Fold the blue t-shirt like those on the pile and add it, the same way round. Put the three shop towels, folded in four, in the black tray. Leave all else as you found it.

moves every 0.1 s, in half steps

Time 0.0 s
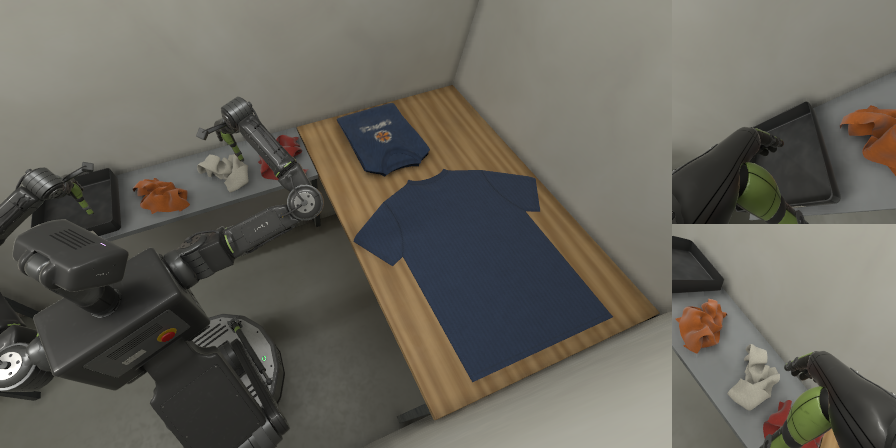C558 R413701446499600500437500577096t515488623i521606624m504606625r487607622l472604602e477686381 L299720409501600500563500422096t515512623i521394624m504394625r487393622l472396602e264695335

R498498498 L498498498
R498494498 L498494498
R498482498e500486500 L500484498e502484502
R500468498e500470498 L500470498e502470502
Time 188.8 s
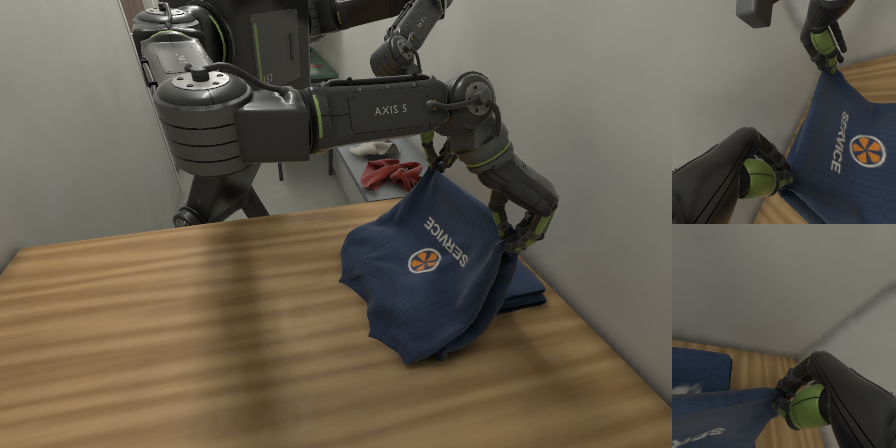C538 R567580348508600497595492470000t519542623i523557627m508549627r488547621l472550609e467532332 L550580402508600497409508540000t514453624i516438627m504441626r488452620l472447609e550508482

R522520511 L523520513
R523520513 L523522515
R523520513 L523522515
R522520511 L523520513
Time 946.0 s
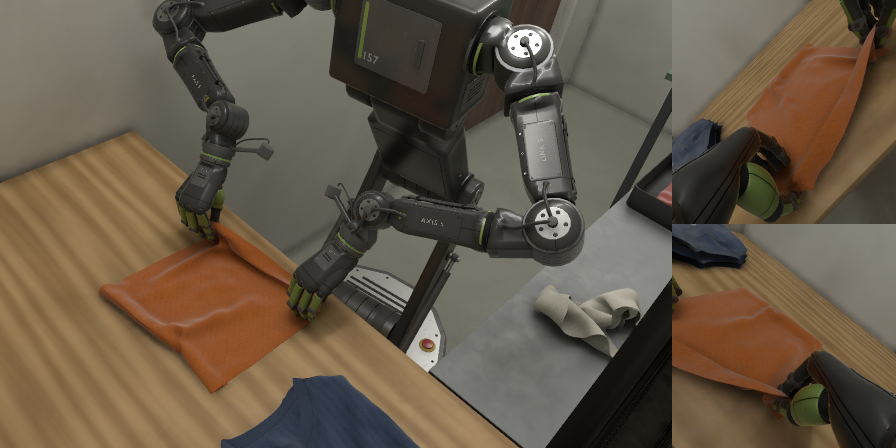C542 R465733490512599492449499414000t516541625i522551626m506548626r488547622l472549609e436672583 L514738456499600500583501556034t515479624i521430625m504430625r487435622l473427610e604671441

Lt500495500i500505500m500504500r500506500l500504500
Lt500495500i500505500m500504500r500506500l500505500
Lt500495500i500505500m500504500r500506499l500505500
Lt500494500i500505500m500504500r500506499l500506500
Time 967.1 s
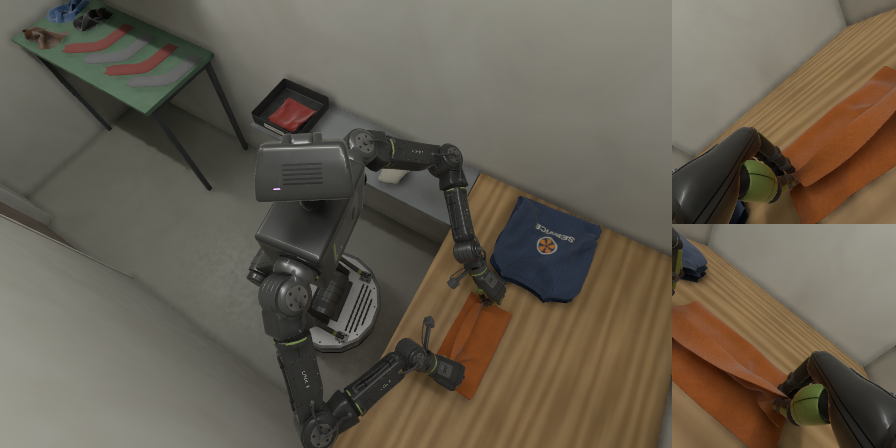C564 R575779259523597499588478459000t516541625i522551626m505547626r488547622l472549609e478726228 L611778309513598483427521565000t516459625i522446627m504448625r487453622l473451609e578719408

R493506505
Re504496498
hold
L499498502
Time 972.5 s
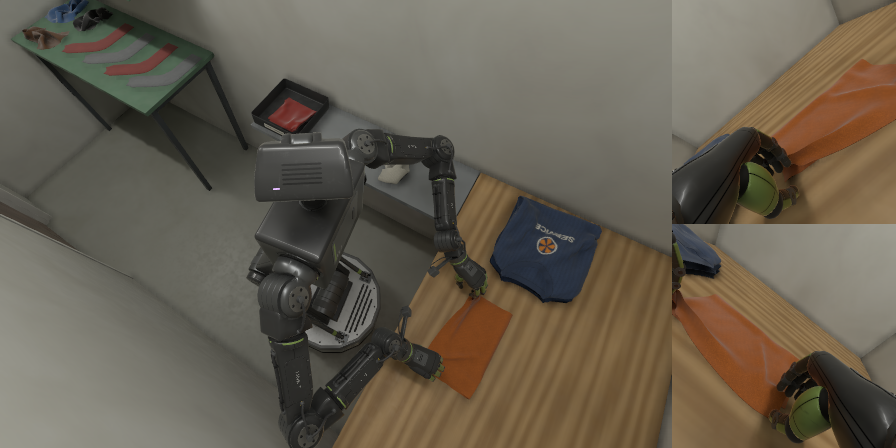C564 R560780267522598500589480458025t515527624i521566625m504566625r487567622l472569609e469727227 L599780319512598484427519565025t515473624i521433625m504433625r488433622l472432609e575721419

R492482504502500507500 L494480508503500505500
R493480505502500507500e509486492 L494480508505500504500
R495478503503500505500e508484491 L495478506505500504500
R493476502502500504500e505484491 L495476506503500505500
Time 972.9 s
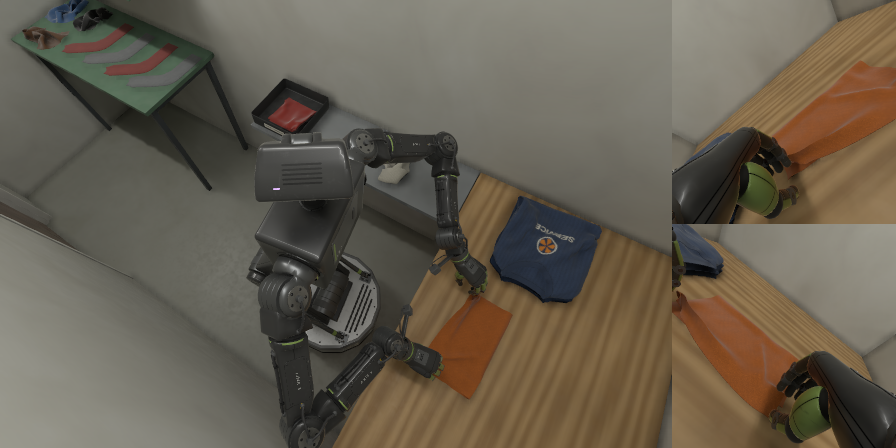C564 R558776268518598502589485458025t515527624i521566625m504566625r487567622l472569609e470724226 L598776321509599487426515566025t515473624i521433625m504433625r488433622l472432609e576718419

R493474502502500504500 L497472507505500504500
R496472502503498505500 L496472505505500504500
R497472503502498507500 L499472504503500505500
R499474502 L499474504
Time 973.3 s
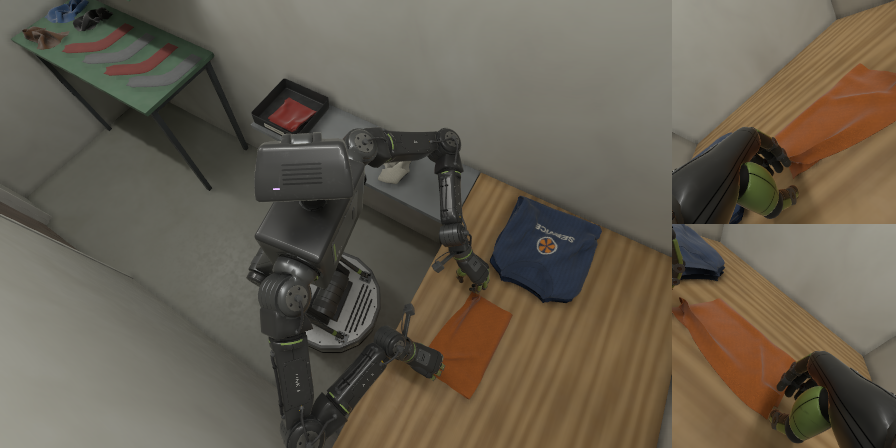C564 R558771268515599503590488458024t515527624i521566625m504566625r487567622l472569609e471721224 L597771322506599490426511566025t515473624i521433625m504433625r488433622l472432609e578714420

R497478503500500503500 L499478504503500503500
R499482502 L499484502
R499490502502500501500 L498490499
L497494500
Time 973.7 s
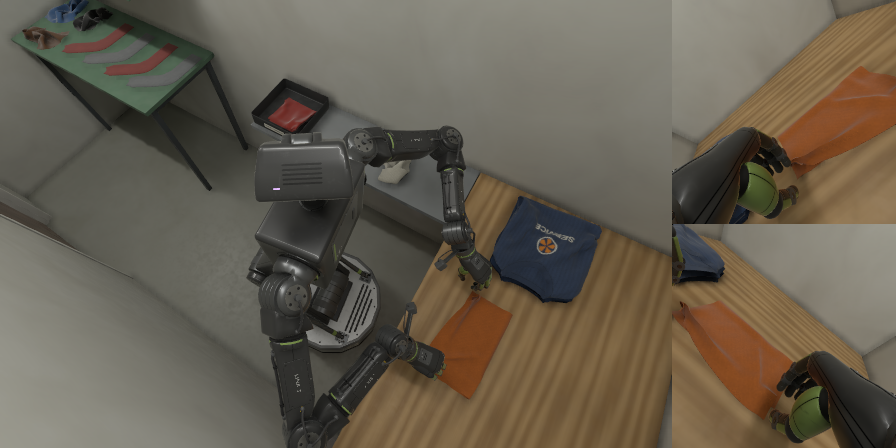C564 R557768268512599504590491458024t515527624i521566625m504566625r487567622l472569609e472720224 L597768322504600492426509566025t515473624i521433625m504433625r488433622l472432609e578712419

hold
hold
R503498500500496500500t500494500i500506500m500506500r500507500l500506500
R504498498500490500500t500484500i500516500m500515500r500515500l500516500
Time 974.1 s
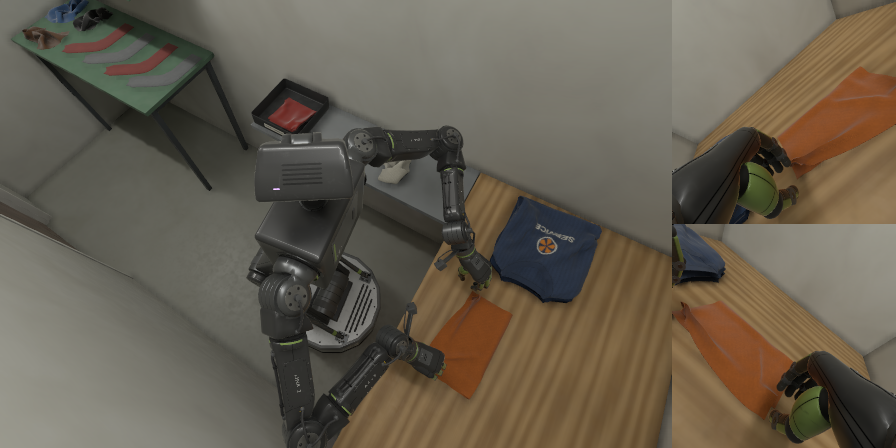C564 R558768268512599504591491459027t515526624i521568625m504568625r487569622l472571609e472719224 L597767322504600492426509566025t515473624i521433625m504433625r488433622l472432609e578712419

R507498498499484502500m500514500r500514500
R510498498497482500500t500491500
R511500499497478500500
R511500499498476499500
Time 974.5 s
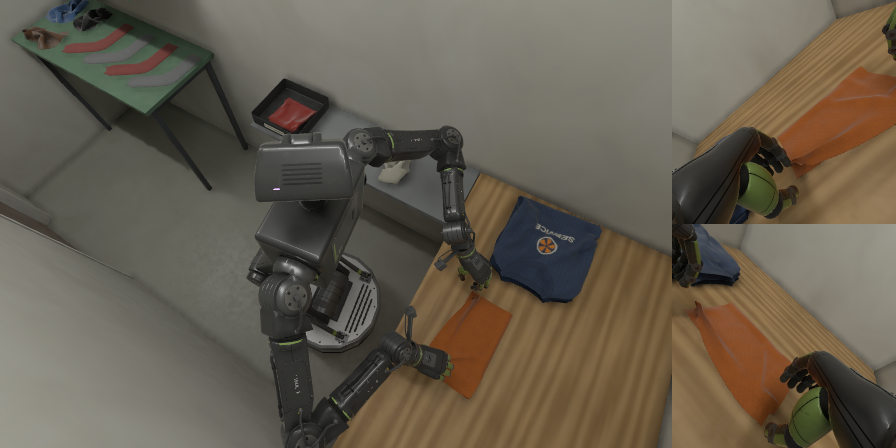C564 R560768267511599504596491472055t515511624i521582625m504582626r487582622l472585609e471717223 L597767322504600492426509566025t515473624i521433625m504433625r488433622l472432609e578712420

R511502496500476500500
R511502496499476502500
R511504496497474500500
R510504498497474500500
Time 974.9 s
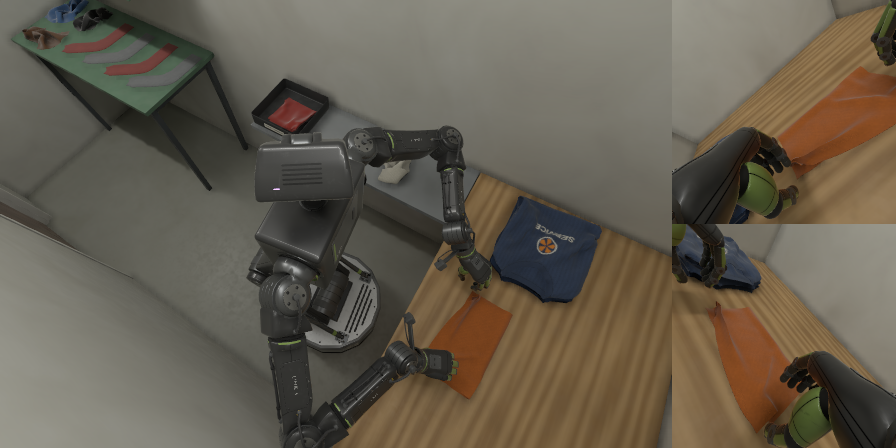C564 R563769266509599505599491491056t515511624i521582625m504582626r487582622l472585609e471715221 L597767322504600492426509566025t515473624i521433625m504433625r488433622l472432609e578712420

R510504498497476500500
R510504498498476499500
R510504498500476500500
R511506496499474502500
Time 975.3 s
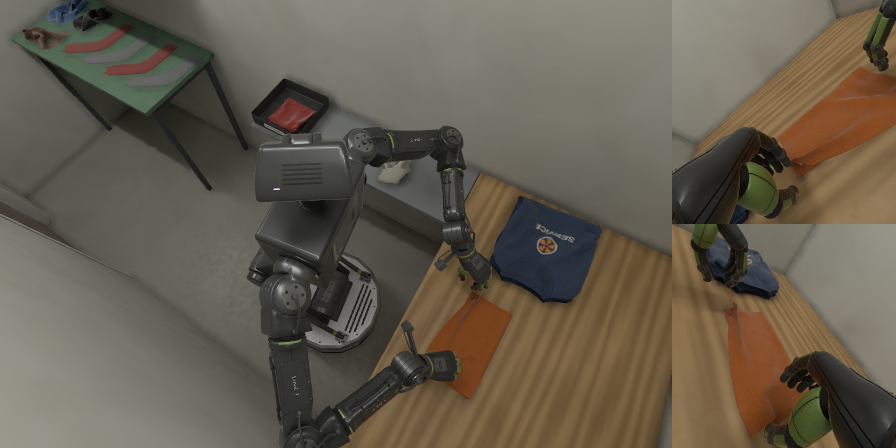C564 R565770266508600505599491509056t515511624i521582625m504582626r487582622l472585609e472712221 L597767322504600492426509566025t515473624i521433625m504433625r488433622l472432609e578712420

R510506498497474500500e515484497
R510508498498476499500e515484497
R508510496498476499500
R510514498498474499500
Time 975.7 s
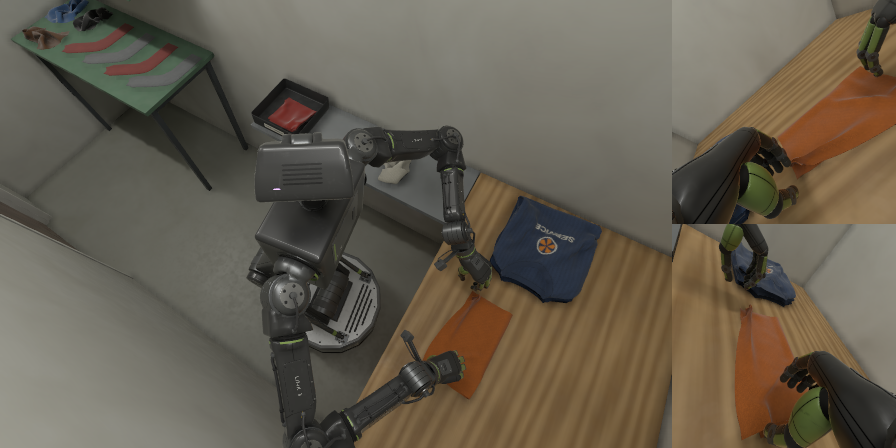C564 R567773265507600505596491528056t515511624i521582625m504582626r487582622l472585609e475709220 L597767322504600492426509566025t515473624i521433625m504433625r488433622l472432609e578712420

R511516496498474499500 L499498502
R511518496498476499500
R508518496498476499500
R507522498498474499500
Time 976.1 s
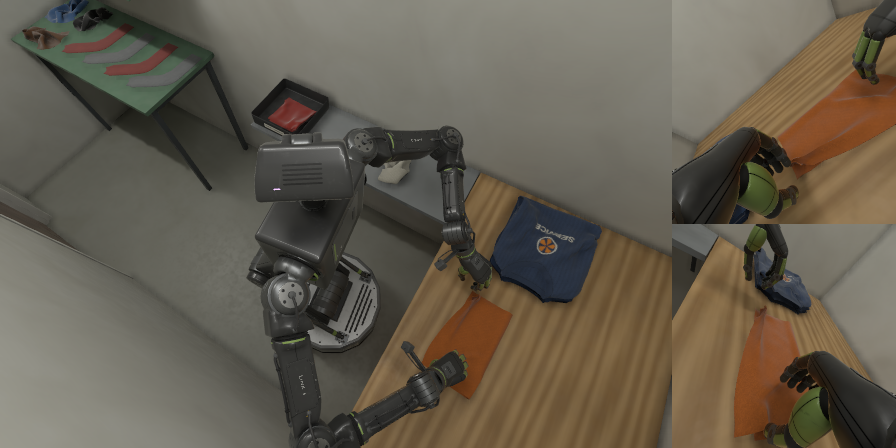C564 R570777264507600505589491545056t515511624i521582625m504582626r487582622l472585609e479709221 L597767322504600492426509566025t515473624i521433625m504433625r488433622l472432609e578712420

R504522498498476499500
R502522501498478499500
R499520502498486499500
R497520500
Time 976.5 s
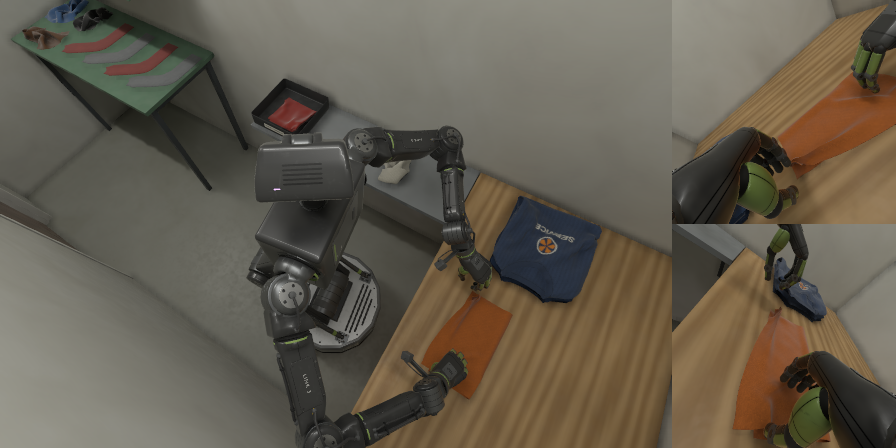C564 R571782263507600506581491558056t515511624i521582625m504582626r487582622l472585609e481711222 L597767322504600492426509566025t515473624i521433625m504433625r488433622l472432609e578712420

R499518502
R499512502
R499506502
hold
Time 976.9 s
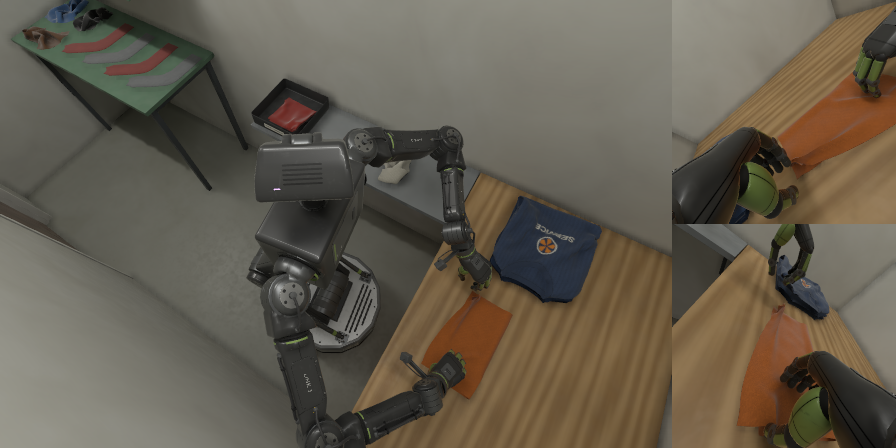C564 R571785263507600505581491558056t515511624i521582625m504582625r487582622l472585609e482713223 L597767322504600492426509566025t515473624i521433625m504433625r488433622l472432609e578712420

hold
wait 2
R499500502
R499502502
R499504502
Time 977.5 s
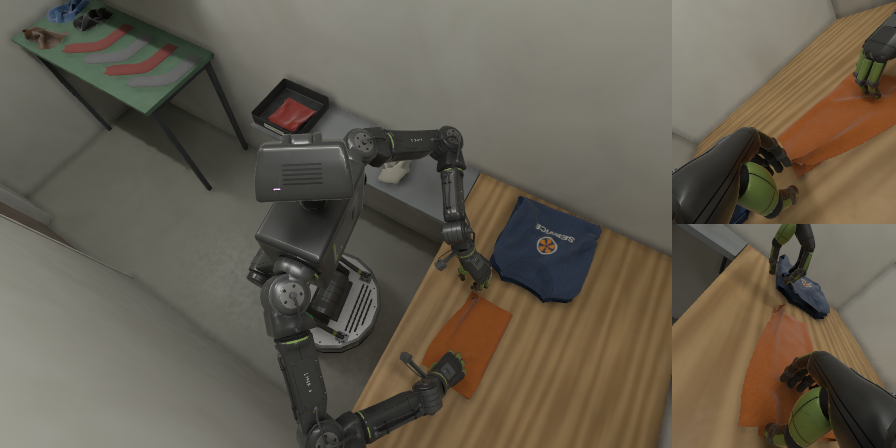C564 R571786263507600505581491558056t515511624i521582625m504582626r487582622l472585609e482713223 L597767322504600492426509566025t515473624i521433625m504433625r488433622l472432609e578712420

R499502502
R499502502
R499502502
R499502502
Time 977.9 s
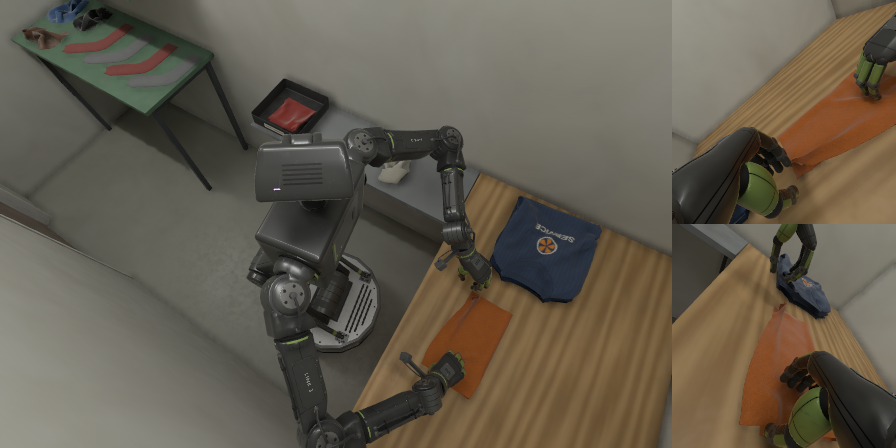C564 R571787263507600505581491558056t515511624i521582625m504582626r487582622l472585609e482714223 L597767322504600492426509566025t515473624i521433625m504433625r488433622l472432609e578712420

R499502502
hold
hold
Rt500495500i500505500m500505500r500505500l500504500
R500500503
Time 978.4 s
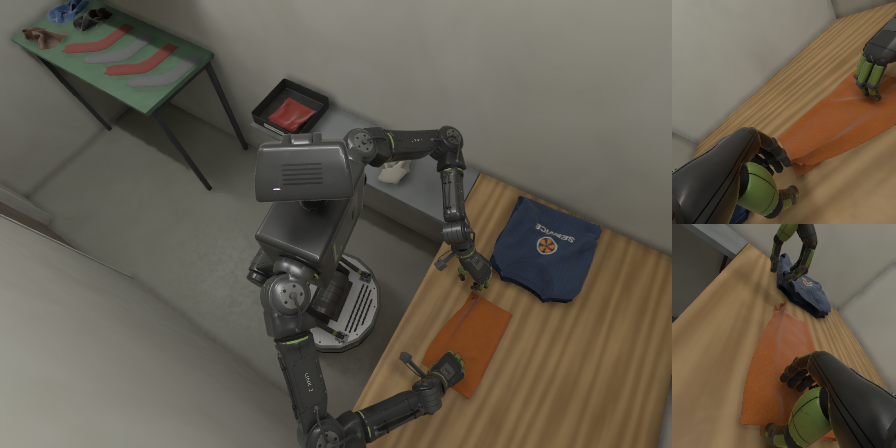C564 R571787263507600505581491558058t515511624i521584625m504583626r487584622l472586609e482714223 L597767322504600492426509566025t515473624i521433625m504433625r488433622l472432609e578712420

R502502504t500494500i500503500
R503502503499504502500
R502502501499508502500
R500502500499510502500t500497500
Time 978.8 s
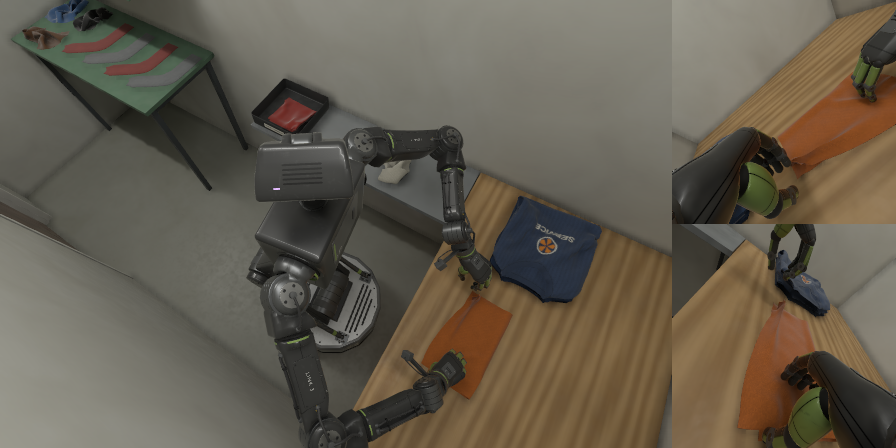C564 R572788263507600504582492556066t515506624i521587625m504587625r487587622l472589609e483714223 L597767322504600492426509566025t515473624i521433625m504433625r488433622l472432609e578712420

R501502498499512502500
R501502498500512500500
R500504500500512500500t500499500
R500504500500512500500
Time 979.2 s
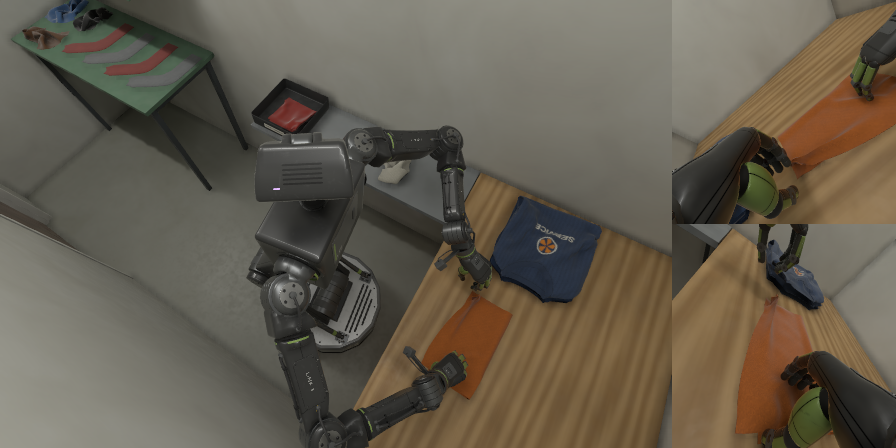C564 R572788263506600504587493550067t515505624i521587625m504587625r487587622l472589609e483714223 L597767322504600492426509566025t515473624i521433625m504433625r488433622l472432609e578712420

R498504499500512500500t500501500
R500502497500512500500
R500504497500512500500t501502500
R498504499501512498500
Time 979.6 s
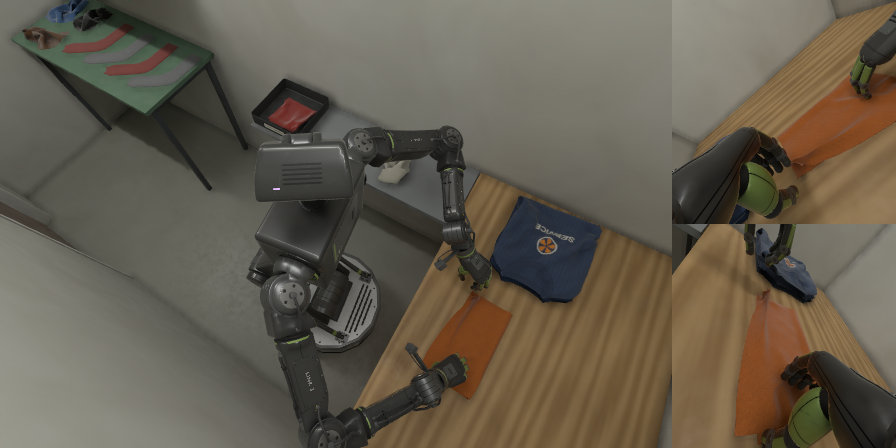C564 R573788262506600503591494541067t515504624i521587625m504587625r487587622l472589609e483714224 L597767322504600492426509566025t515473624i521433625m504433625r488433622l472432609e578712419

R498502499501510498500t500503500
R498502499500510500500
R498504499498512499500t500503501
R498502499500512497500t500503501
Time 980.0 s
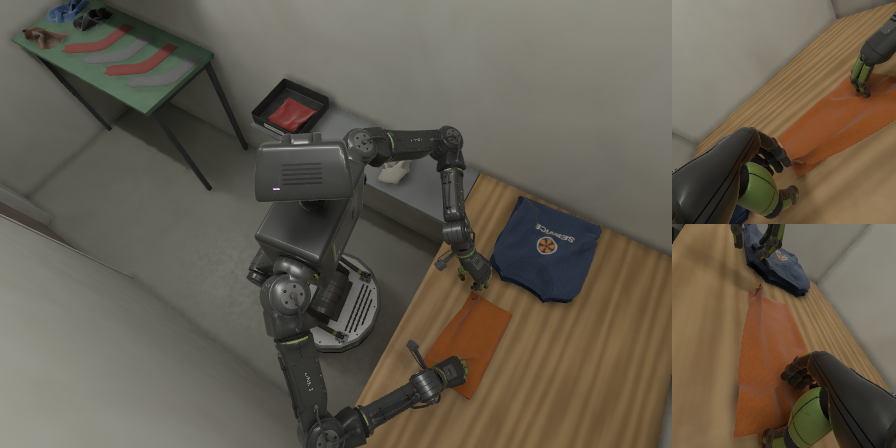C564 R573788261506600502594494533067t515505624i521587625m504587625r487587622l472589609e482716224 L597767322504600492426509566025t515473624i521433625m504433625r488433622l472432609e578712419

R498504499501512498500t501504501
R500504497500512500500t501504500
R498504499500510500500i500498500m500499500r500494500l500494500
R498504499501506498500t501507500i500495500m500498500
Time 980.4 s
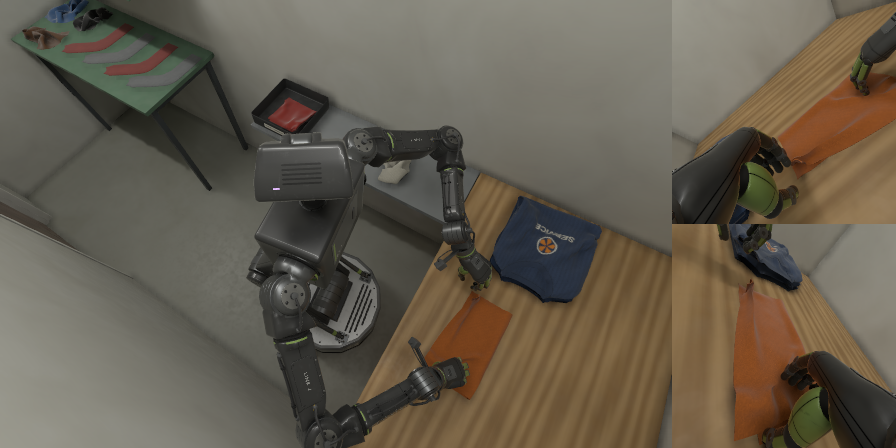C564 R573788261506600502597494525066t515506624i521586625m504587625r487586622l472587609e481717224 L597767322504600492426509566025t515473624i521433625m504433625r488433622l472432609e578712419

Rt501510500i500494500m500496500r500495500
Rt500508500r500497500l500498500
Rt500505500i500497500m500497500r500496500l500497500
Ri500498500m500497500r500495500l500495500
